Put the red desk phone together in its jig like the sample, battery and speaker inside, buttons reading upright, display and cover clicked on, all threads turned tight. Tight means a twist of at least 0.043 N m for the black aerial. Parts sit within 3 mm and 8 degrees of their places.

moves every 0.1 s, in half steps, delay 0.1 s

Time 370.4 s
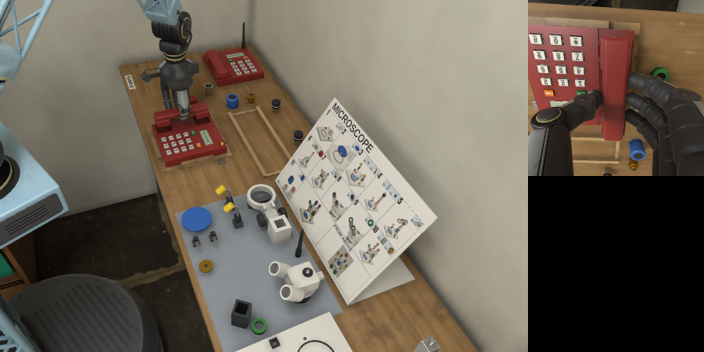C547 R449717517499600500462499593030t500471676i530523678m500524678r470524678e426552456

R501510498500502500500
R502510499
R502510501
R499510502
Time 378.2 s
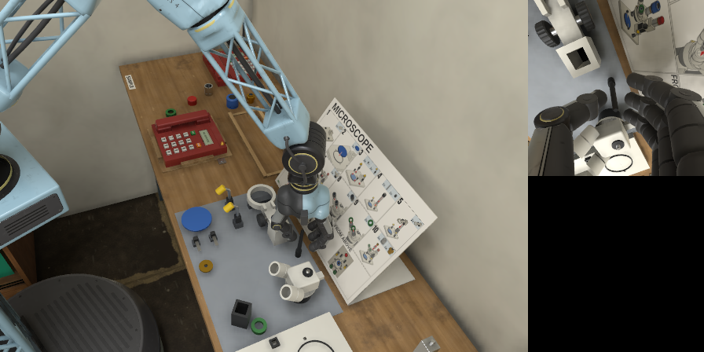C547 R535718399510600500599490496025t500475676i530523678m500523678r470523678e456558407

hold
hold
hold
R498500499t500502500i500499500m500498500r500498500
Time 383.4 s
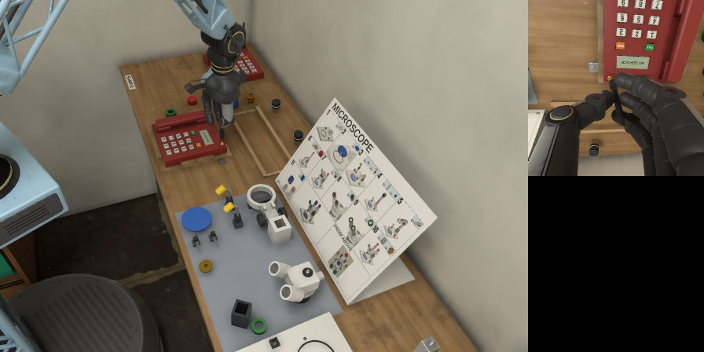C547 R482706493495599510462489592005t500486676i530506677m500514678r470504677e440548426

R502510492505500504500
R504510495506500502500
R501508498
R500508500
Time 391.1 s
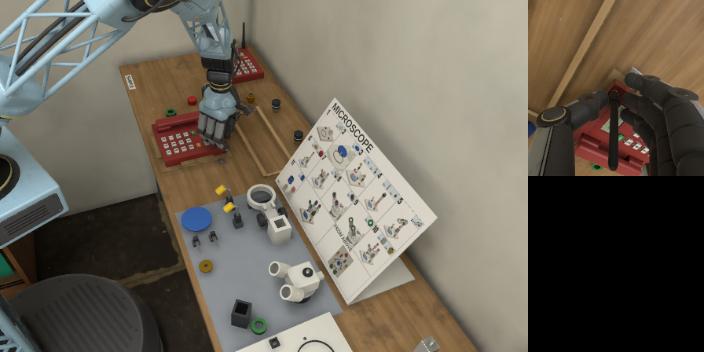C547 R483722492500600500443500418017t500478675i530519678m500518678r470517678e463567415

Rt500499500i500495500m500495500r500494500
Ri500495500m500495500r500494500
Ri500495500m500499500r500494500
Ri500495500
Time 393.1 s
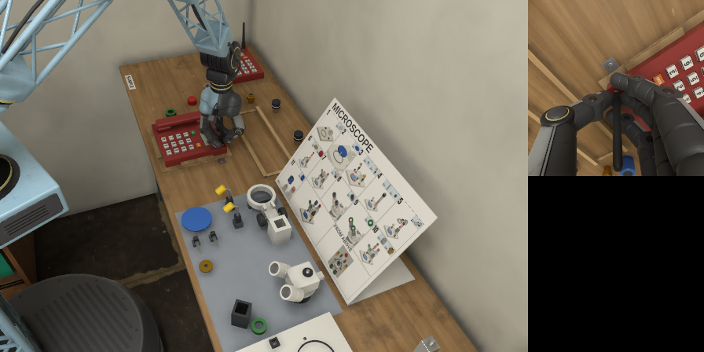C547 R482722492499600500411499545009t500484674i530500674m500516679r470495674e449558432

R502498501498612499500
R502498501500612500500t500513495i500499500m500482494
R504498499501610498500
R504498499499610498500
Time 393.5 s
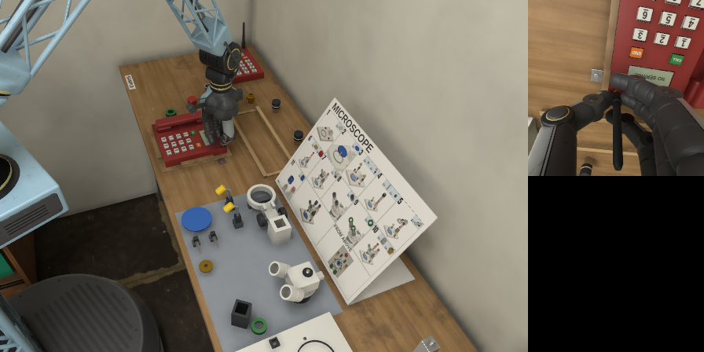C547 R482722492499600501471499596009t500484674i530500674m500516679r470495674e442556441

R504500499498612499500i500499500m500480493r500499500
R504500499500612500500
R505500497500610500500
R505500497498610499500
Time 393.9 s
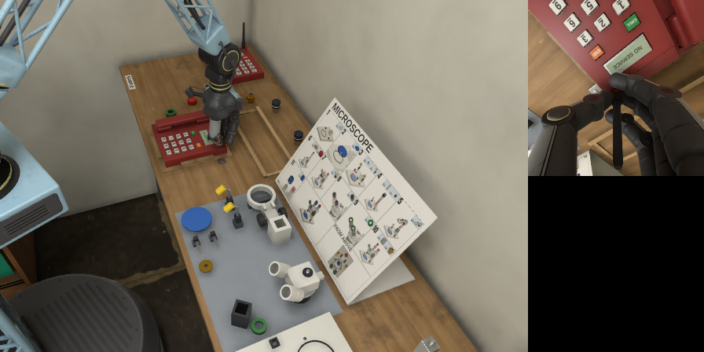C547 R482722493500600501549499587009t500484675i530499674m500516679r470494674e434555450

R504500495498612501500
R504500495498612501500
R504500495498612501500
R502500492498610499500
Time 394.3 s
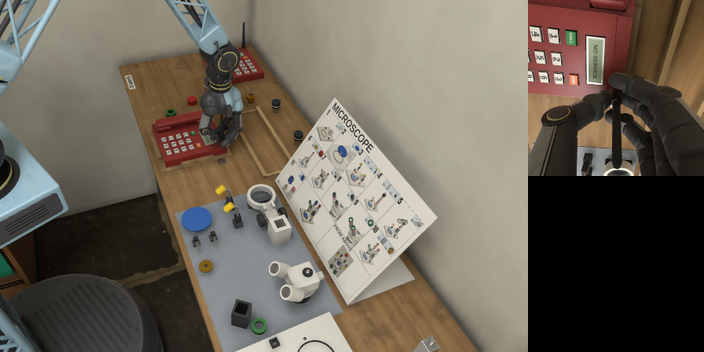C547 R482722493500600501597500524009t500483675i530499674m500515679r470494674e427555459

R500500492498610499500
R500500492499612502500
R500502494499612502500
R500502494498608501500t500516494i500499500r500499500
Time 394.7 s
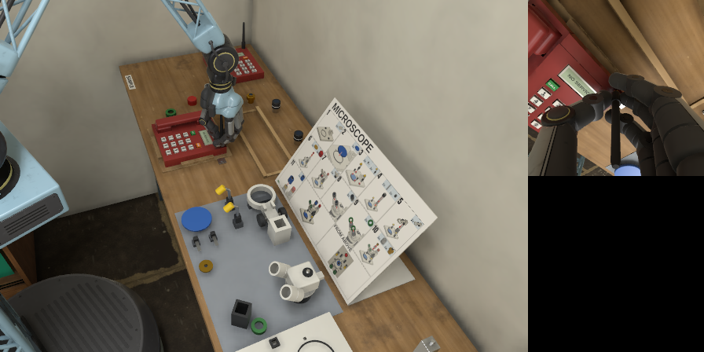C547 R483722493500600501584500446009t500483675i530499674m500514679r470494674e419557468

R497500495498606501500
R497502495499606502500
R497502495499606502500t500516493i500499500m500480492
R497502497499604502500
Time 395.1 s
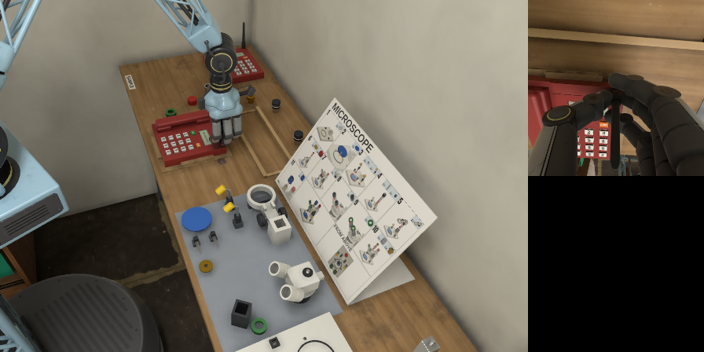C547 R483722492501600501522501402009t500483676i530498674m500515679r470493674e411561477

R497502497498602501500
R496502499499600502500
R498502499499598502500
R498502499499582502500
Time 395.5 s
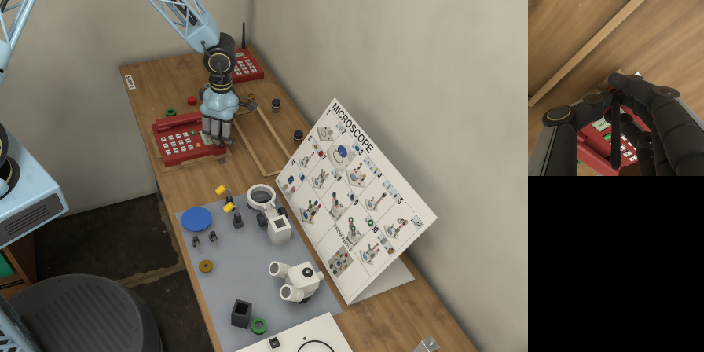C547 R483722492500600500450500413008t500483676i530498674m500515680r470493674e404566486

R498502501500546500500e479518523
hold
hold
hold
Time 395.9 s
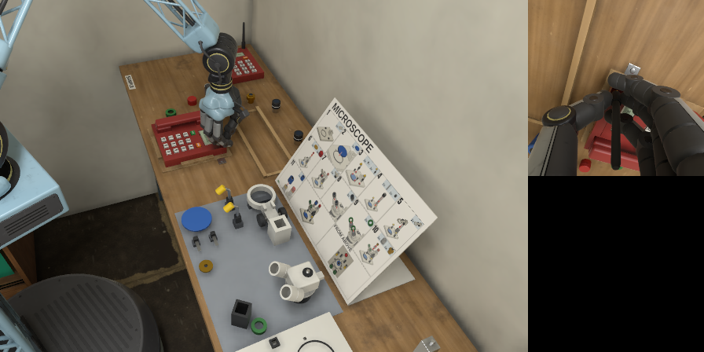C547 R483722492500600500427500432008t500483676i530498674m500515680r470493674e401569489

Rt500509496m500487495
Rt500502499m500498499
Rt500499500i500501500m500501500r500501500
hold
Rt500499500i500502500r500502500
Rt500499500i500502500m500501500r500502500
Rt500496500i500505501m500504500r500505501
Rt500492500i500514503m500507499r500515503
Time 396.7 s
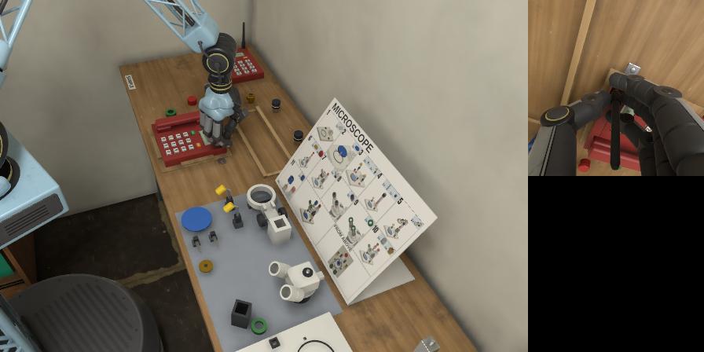C547 R482722492500600500427500431015t500480676i530500674m500518680r470496674e401568489

Rt500487499i500521503m500508498r500521503
Rt500492500i500519503m500504499r500522503
Rt500496500r500516502
Rt500501500i500506501r500510501
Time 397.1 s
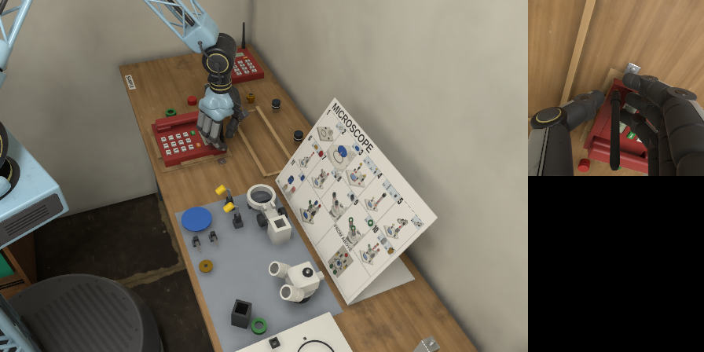C547 R482722492500600500427500431030t500471676i530521678m500524678r470518677e401568489

R500500500500486500500t500502500
R500500500500448500500t500503500
R501500498500416500500t500503500i500501500
R501498498500402500500
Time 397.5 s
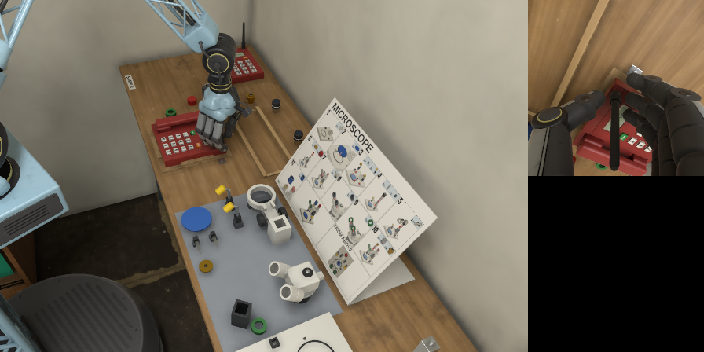C547 R482722492500600500454500411028t500473676i530523678m500524679r470523678e405566485

R500498500501400498500
R500498500501398498500
R501500498500398500500
R500500500500396500500
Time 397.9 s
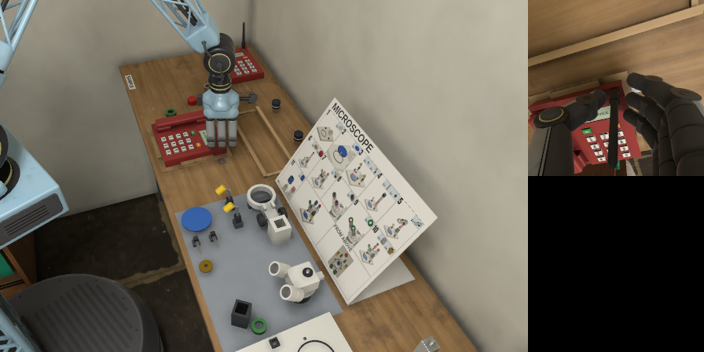C547 R483722492501600500526500403027t500474676i530523678m500524679r470523678e412561476

R500500500500396500500
R500498500502394501500
R500498500502394501500
R500498500500394500500
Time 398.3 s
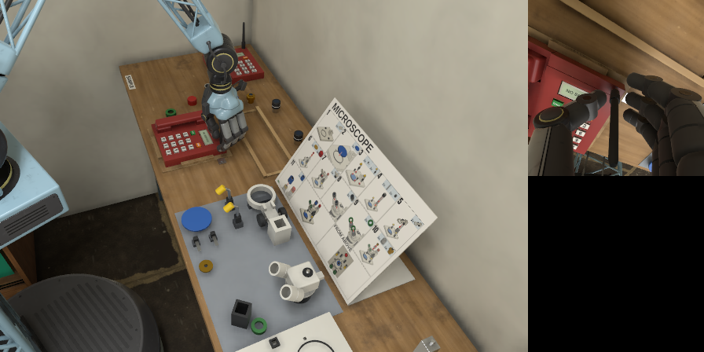C547 R483722492500600500586500449027t500474676i530523678m500524679r470523678e420557467

R500498500500394500500
R500500500500394500500
R501500498500394500500
R499500498500394500500
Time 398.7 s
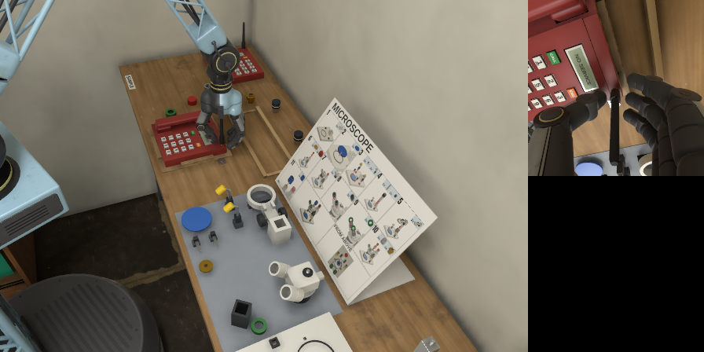C547 R482722492500600500597500524027t500474676i530523678m500524679r470523678e427555459

R500498500502394501500
R502500499502394501500
R502500499500392500500
R500500500500392500500
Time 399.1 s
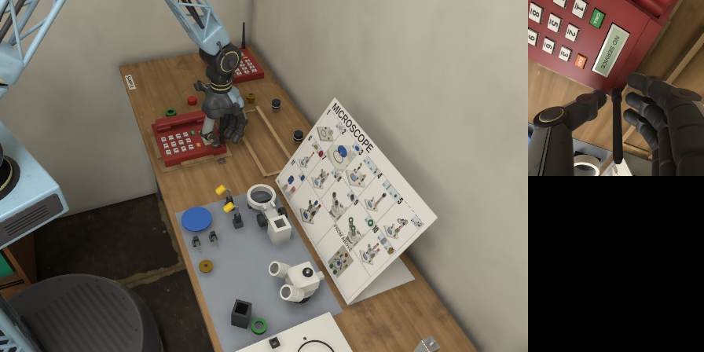C547 R483722492500600500552500585027t500474676i530523678m500524679r470523678e434555450

R500498500500394500500
R500500500500394500500
R500500500500394500500
R500500500500394500500
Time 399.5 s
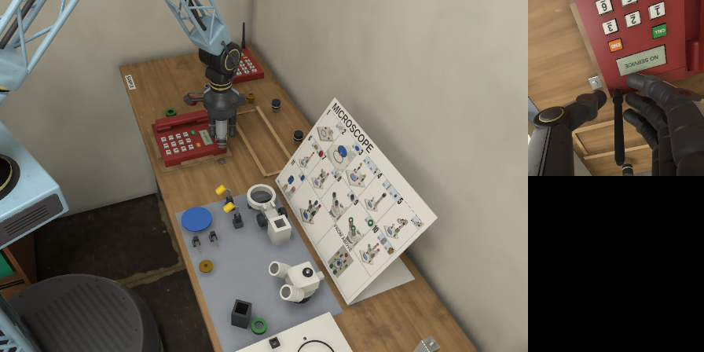C547 R482722492500600500477500597027t500474676i530523678m500524679r470523678e441556441

R501500498500394500500
R498500499499394502500
R500500500499394502500
R500500500500394500500
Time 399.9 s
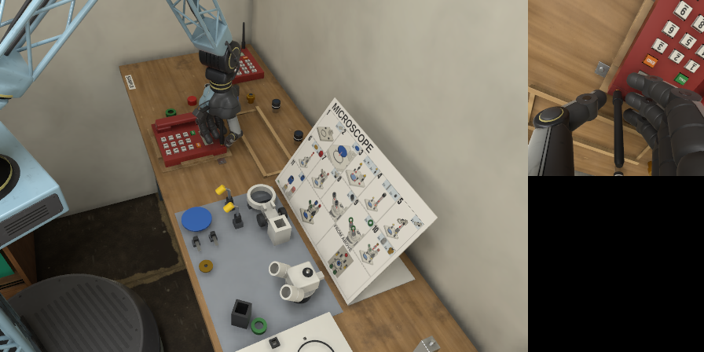C547 R482722492500600499415500553027t500474676i530523678m500524679r470523678e449558433

R501500498500394500500
R500502500500394500500
R500500500500394500500
R498500499500396500500
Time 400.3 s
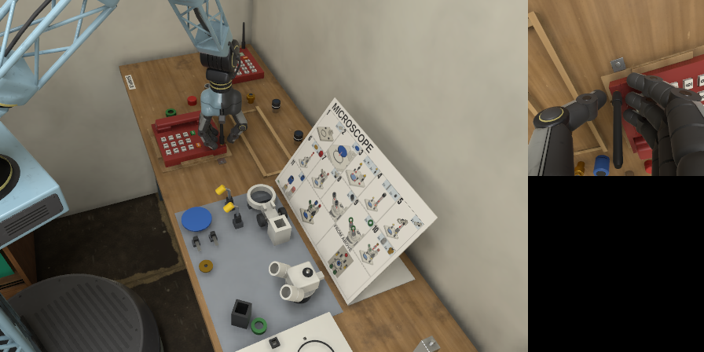C547 R483722492500600499402500478027t500474676i530523678m500524679r470523678e456562424

R500500500500400500500
R502500501502432501500
R501502498499472502500
R498500499
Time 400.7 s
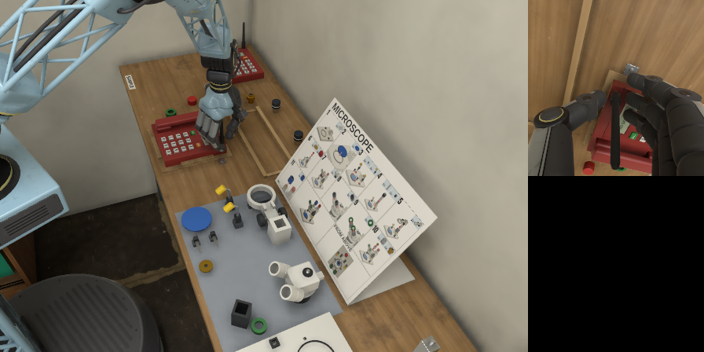C547 R483722492500600500425500434027t500474676i530523678m500524679r470523678e461566418

R499500502500500500500
Ri500499500m500498499
Rt500504500i500496500m500494499r500496500
Ri500495500m500494500
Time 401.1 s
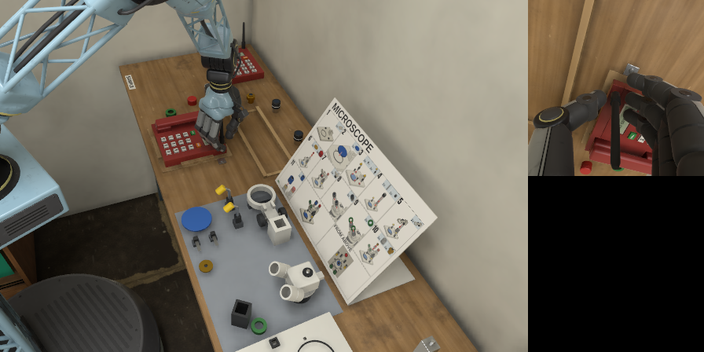C547 R483722492500600500425500434024t500475676i530522678m500522678r470523678e461566418

Rt500504500i500495500r500496500
Rt500504500i500495500m500495500r500496500
Rt500504500i500495500m500495500r500496500
Rt500504500i500495500m500495500r500496500
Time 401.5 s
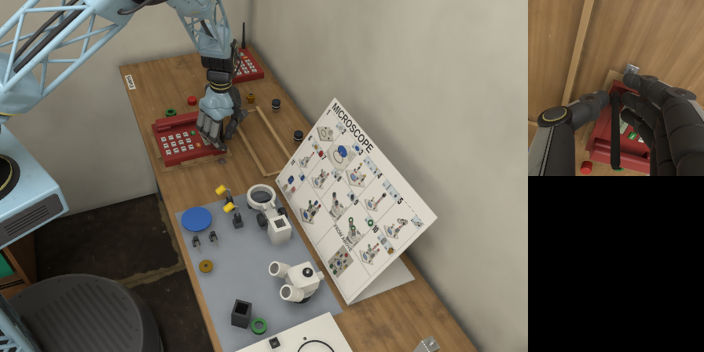C547 R483722492500600500425500434014t500479676i530516678m500516678r470518678e461566418

Rt500504500i500495500m500499500r500496500
Rt500499500i500495500r500496500
Rt500499500i500495500r500496500
Ri500495500r500496500
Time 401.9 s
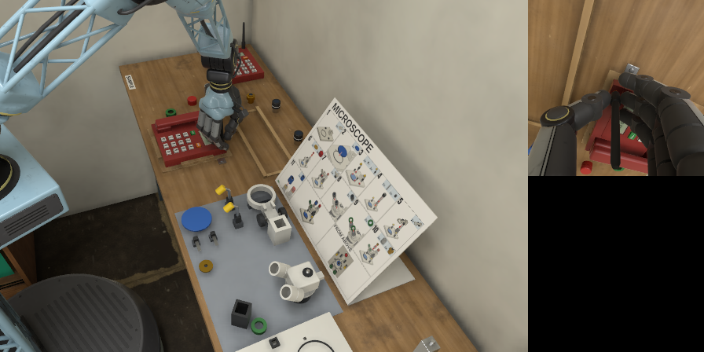C547 R483722492500600500425500434013t500480676i530511678m500516679r470513678e461566418

Ri500496500r500495500
hold
Rt500502499m500498499r500500499
Rt500508497i500497498m500495498r500498498
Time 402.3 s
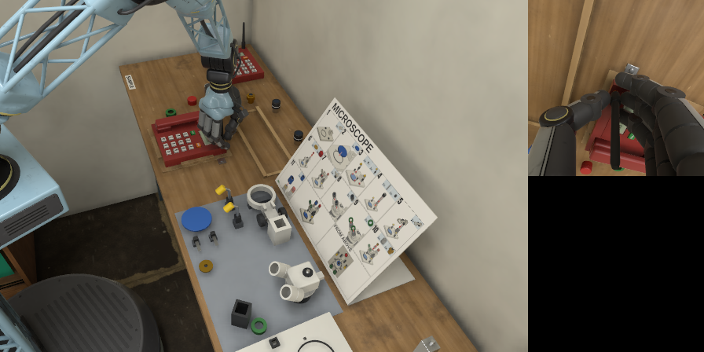C547 R483722492500600500425500434011t500481675i530507678m500516678r470509677e461566418

Rt500510497i500496498m500494498r500498499
R500500500500504500500t500508497
R498500499500534500500m500494498
R498498499500572500500t500507498m500493498r500498500
R498498499500596500500t500508497i500498499m500492497r500498499
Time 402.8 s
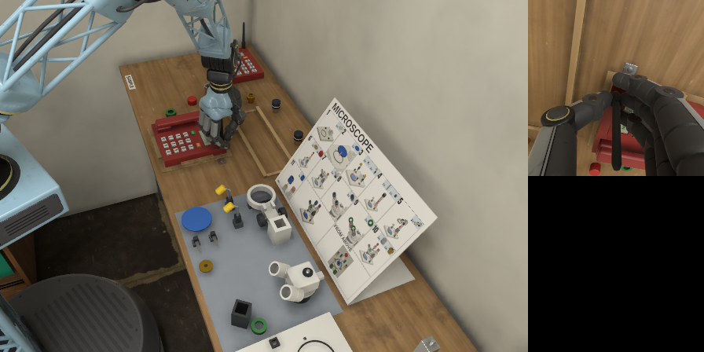C547 R482722492500600500411500455010t500483675i530503676m500516678r470507677e459564421

R500500500500604500500t500510496i500497499m500491497r500497499
R500498500500606500500t500512495i500496498m500489496r500497498
R499498502501606498500t500514494i500496498m500488495r500496498
R500498500500606500500t500515493i500496498m500486495r500496498
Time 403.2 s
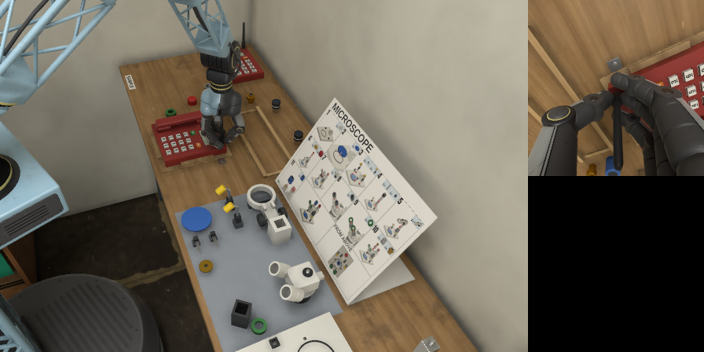C547 R482722492500600500404500529009t500485675i530500675m500517678r470504675e451559429

R500498500500608500500m500485495
R502498501498610499500t500514494
R501498502498610499500m500483494
R502498501500612500500i500499500r500499500
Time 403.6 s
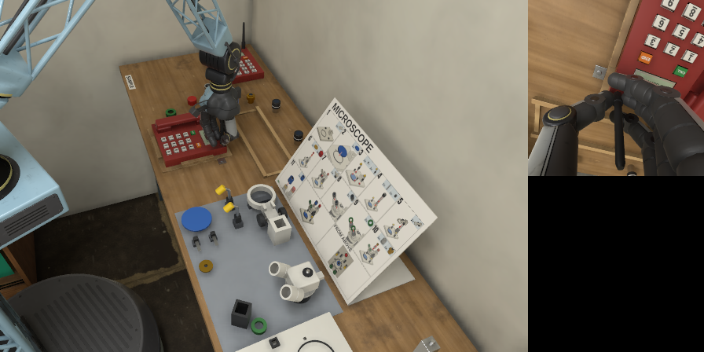C547 R482722492499600500454500589009t500486675i530498674m500517679r470501674e444557438

R504498501501612498500
R504498501499610498500
R506498502498610499500
R506498500500612500500
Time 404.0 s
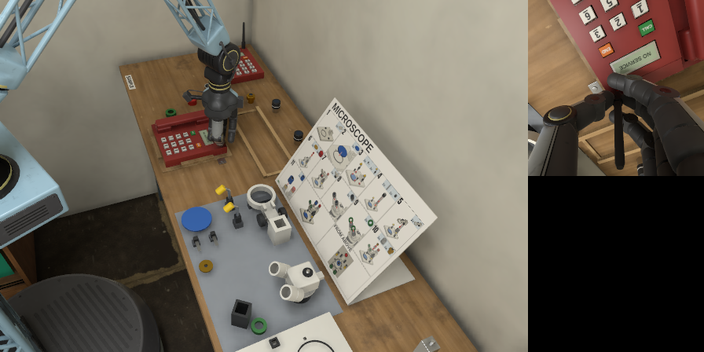C547 R481722492499600500532500595008t500486675i530497674m500517679r470500674e437555447

R507498498500612500500
R507498498498612499500
R507500496498610499500
R506500495498610499500
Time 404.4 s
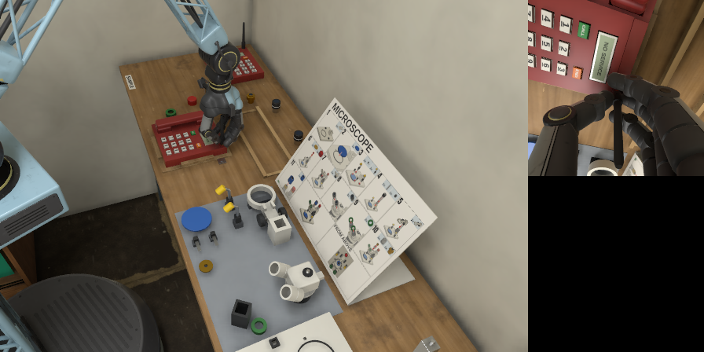C547 R482722493500600501591500541008t500485675i530497674m500517679r470500674e429555456

R506500493498612499500
R504500493499612502500
R502500492499612502500
R503500490498612501500
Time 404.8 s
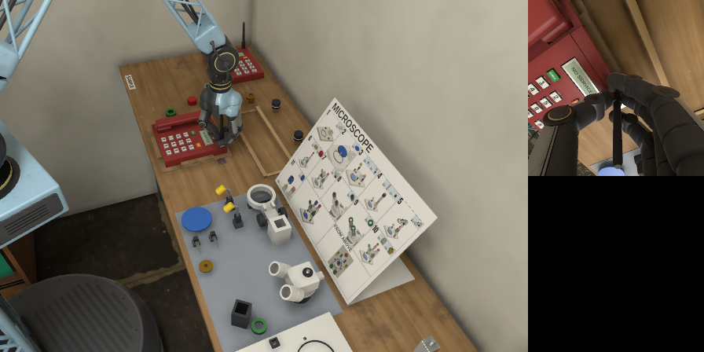C547 R482722493500600501593501462009t500485675i530497674m500516679r470500674e422556465

R500500492498610501500
R500500492498610501500
R500500492498608501500
R498500493498606501500
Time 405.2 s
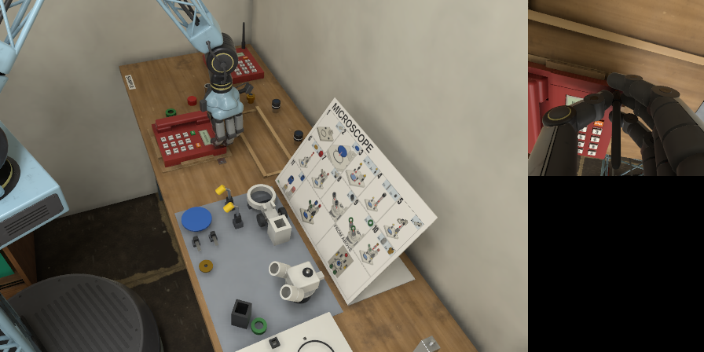C547 R483722493500600500537500407008t500484675i530497674m500516679r470500674e414560474

R497500495500604500500
R497500495500602500500
R495500496499600502500e461528547
R497500497499600502500
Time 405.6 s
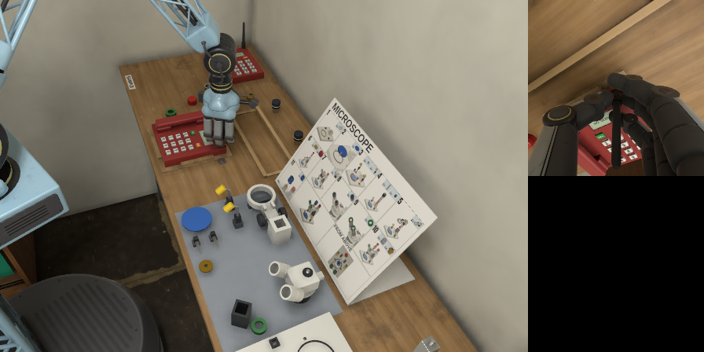C547 R483722492501600501464501407008t500485675i530497674m500516679r470500674e406565483

R496502499498598501500
R496502499499596502500
R496500499499572502500t500515493i500499500m500483493r500499500
R496500499499534502500
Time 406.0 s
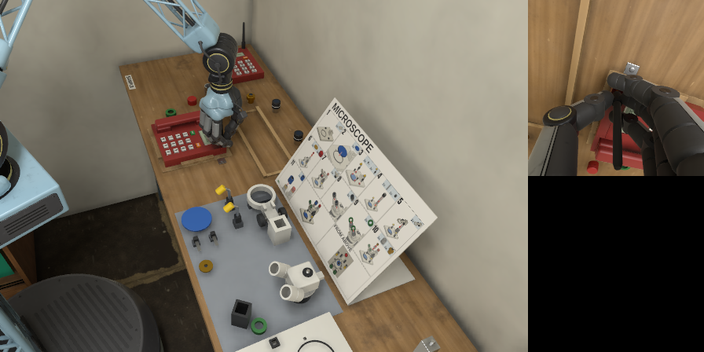C547 R483722492500600500415500448008t500485675i530497674m500516679r470500674e400570491

R498500499500508500500
hold
Rt500514494
Rt500507497m500492497
Rt500499500m500500501
Ri500501500m500501500r500501500
Ri500502500
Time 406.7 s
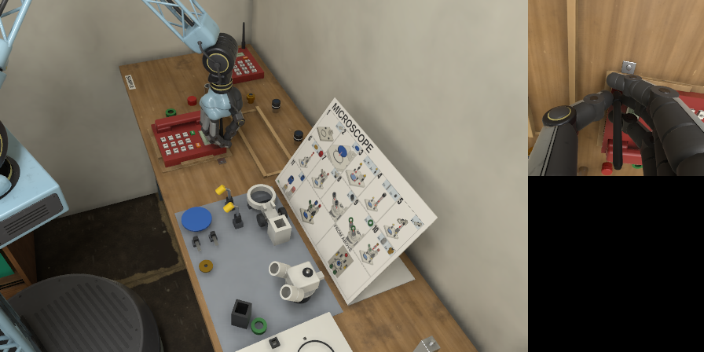C547 R483722492500600500413500451012t500483676i530496674m500518679r470500674e399571491

Rt500500499m500501499r500502500
Rt500499499i500503500m500502499r500503500
Rt500495500i500507501m500505500r500507501
Rt500490500i500517503m500507500r500517503
Rt500488501i500522504m500506500r500519504
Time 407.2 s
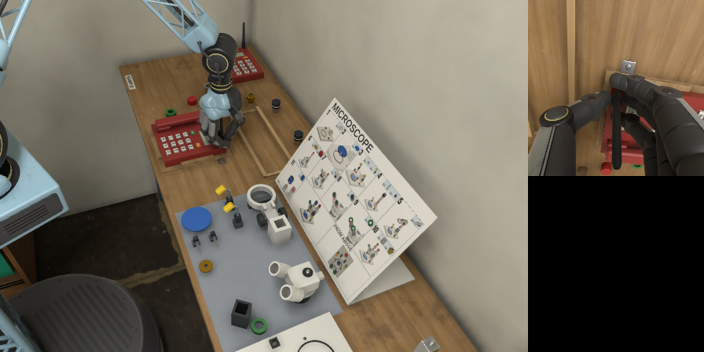C547 R483722492500600500413500451020t500479675i530504675m500522679r470507675e399571491

R500500500t500493500i500519503m500503499r500515503
Rt500498500m500500499r500509501
Rt500502500
R500500500500476500500m500499500r500502500
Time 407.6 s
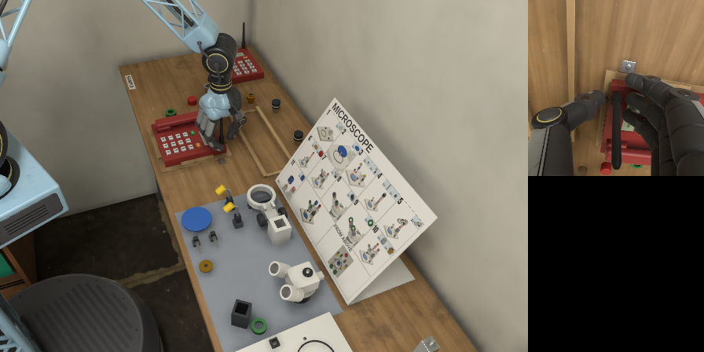C547 R482722492500600500413500451029t500472676i530522678m500524678r470522678e399571491

R500500500500438500500i500501500
R501498498500410500500
R501498498500402500500
R500498500501402498500
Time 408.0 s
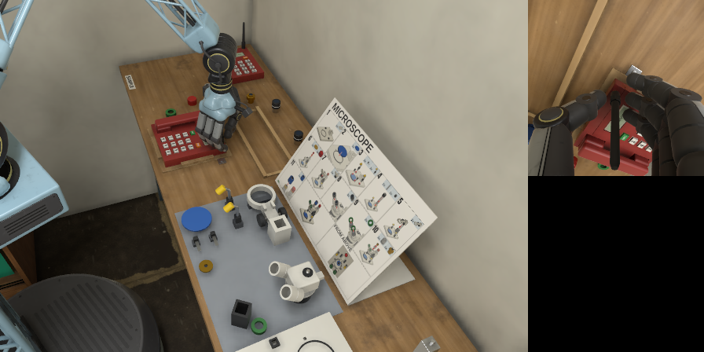C547 R482722492500600500453500412027t500474676i530523678m500524678r470523678e405566485

R500500500501402498500
R500500500500400500500
R500500500500396500500
R500498500502394501500
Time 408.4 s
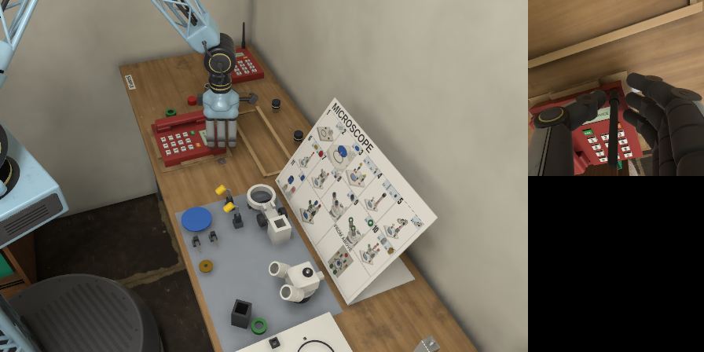C547 R483722492501600500524499403027t500474676i530523678m500524678r470523678e412561477

R499498498502394501500
R501498498500394500500
R500500500500394500500
R500500500500390500500
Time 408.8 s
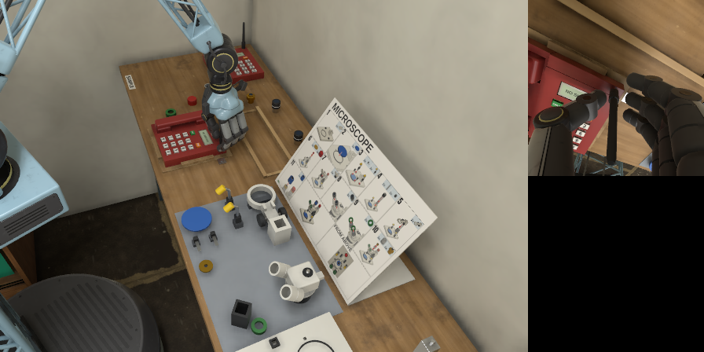C547 R482722492500600500585500448027t500474676i530523678m500524678r470523678e420557468

R501498498500388500500
R500498500502388501500
R500500500502390501500
R501500498500390500500
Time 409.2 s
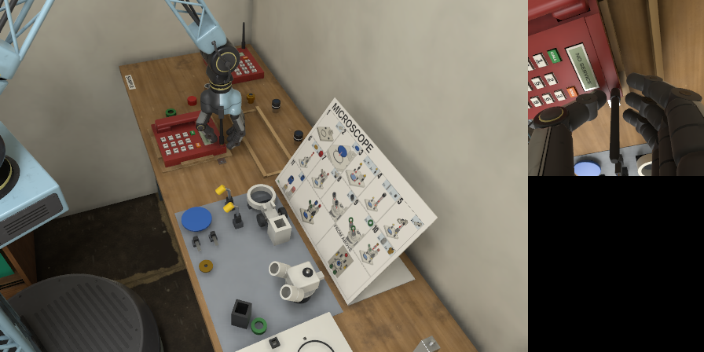C547 R483722492500600500596500527027t500474676i530523678m500524678r470523678e428555458

R500500500500388500500
R500498500500388500500
R502500499500388500500
R500500500500390500500
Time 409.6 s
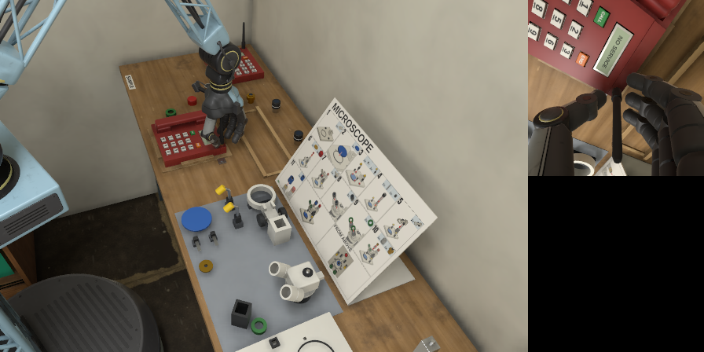C547 R483722492500600500546500589027t500474676i530523678m500524678r470523678e435555449

R500500500500390500500
R500500500500388500500
R501500498499388502500
R500500500499388502500
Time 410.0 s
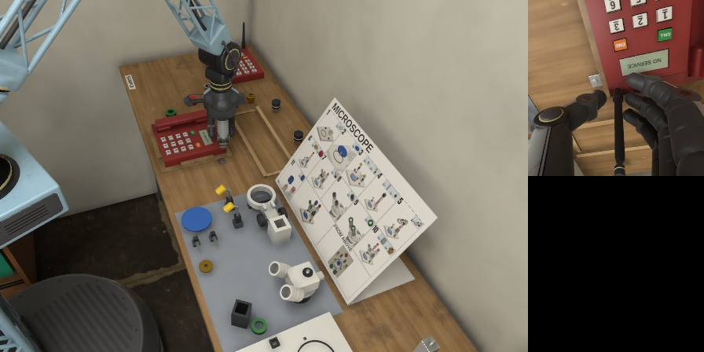C547 R482722492500600499467501594027t500474676i530523678m500524678r470523678e443556440

R500500500500390500500
R498500499500390500500
R498500499500390500500
R501500498501392502500
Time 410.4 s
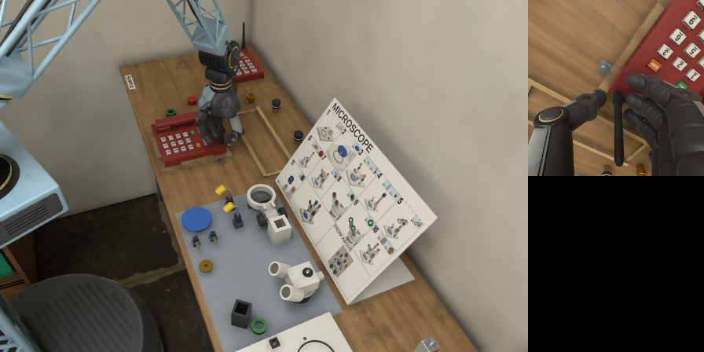C547 R482722492500600499409501541027t500474676i530523678m500524678r470523678e450559431

R501500498499394502500
R502500501500394500500
R499500502500394500500
R500502500500396500500
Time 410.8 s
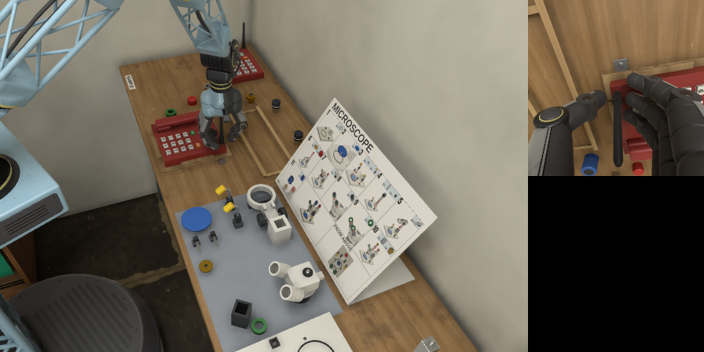C547 R482722492500600499406500465027t500474676i530523678m500524678r470523678e458563422

R501500498502410501500
R498500499502448501500
hold
hold
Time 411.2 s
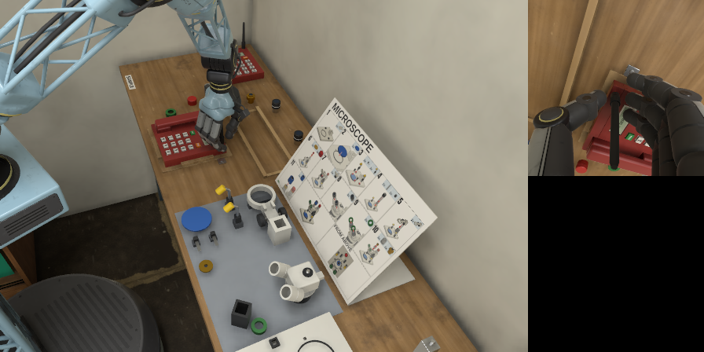C547 R482722492500600500429500430027t500474676i530523678m500524678r470523678e461566417

hold
Rt500502500i500499500m500498500r500499500
R500500500t500504500i500496500m500495500r500496500
Rt500504500
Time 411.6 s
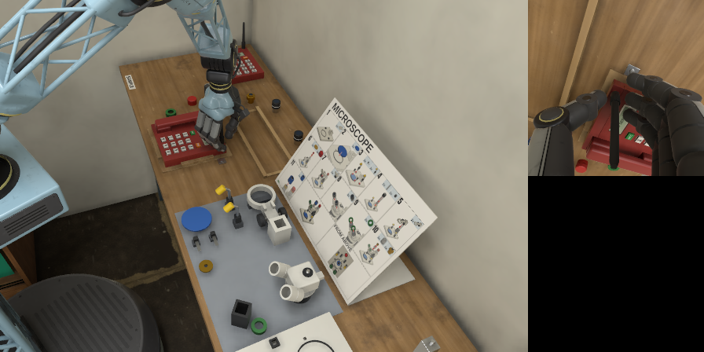C547 R482722492500600500428500430024t500475676i530522678m500522678r470522678e461566417

Rt500504500i500496500m500495500r500496500
Rt500504500i500496500m500495500r500496500
Rt500504500i500496500m500495500r500496500
Rt500504500i500496500m500495500r500496500
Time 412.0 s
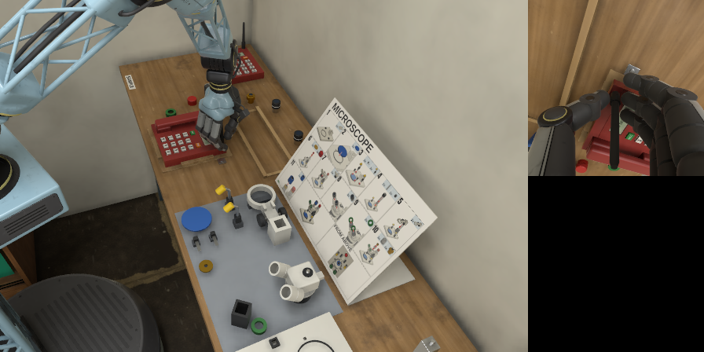C547 R482722492500600500428500430013t500480676i530517678m500516678r470517678e461566417

Rt500504500i500496500m500495500r500496500
Rt500499500i500496500m500500499r500496500
Ri500496500m500500499r500496500
Ri500496500r500496500
